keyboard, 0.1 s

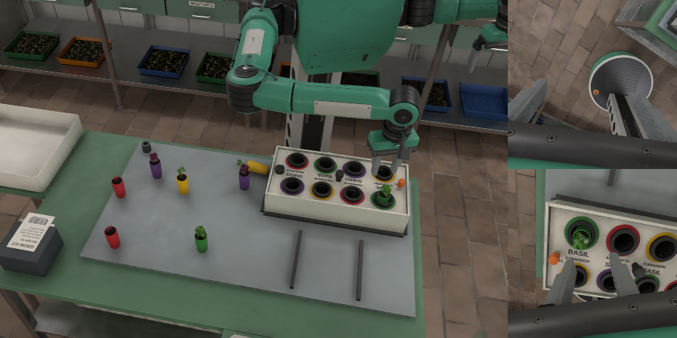R 344 900 853, 0 100 0, -99 0 -16, 42. L 666 772 1131, 0 100 0, -99 0 -17, 110. Base. Camera 1110, 1 73 69, 100 -1 0

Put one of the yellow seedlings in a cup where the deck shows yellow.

R> a19 r6 w3
